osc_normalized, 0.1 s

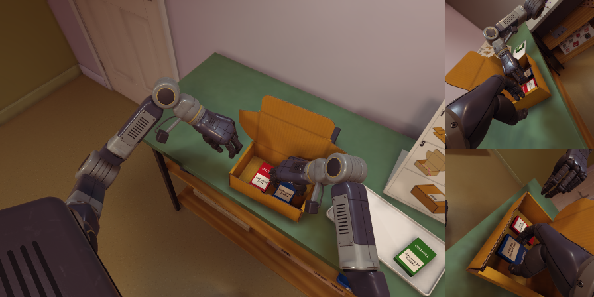R 571 -17 843, 14 1 -99, -8 100 0, 51, tips 15 13 125, 24 79 125, 6 79 125, -10 43 56, -22 41 51. L 524 168 926, 20 -14 -97, -19 97 -17, 24, tips 15 -27 125, 24 -66 125, 6 -66 125, -10 -40 66, -21 -39 60. Base. Camera 140 -143 1598, 46 39 -80, 61 -79 -3

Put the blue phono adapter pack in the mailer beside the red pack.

[0.000, 0.000, 0.000, 0.000, 0.000, 0.000, -0.21, 0.000, -0.010, 0.000, 0.000, 0.008, 0.000, 0.000, 0.011, 0.000, 0.000, -0.004, 0.007, 0.000, 0.000, 0.000, 0.000, 0.000, 0.000, 0.000, 0.000, 0.000, 0.50, 0.000, 0.000, 0.000, 0.000, 0.000, 0.000, 0.000, 0.000, 0.000, 0.000, 0.000, 0.000, 0.000, 0.000, 0.000, 0.000, 0.000, 0.000]
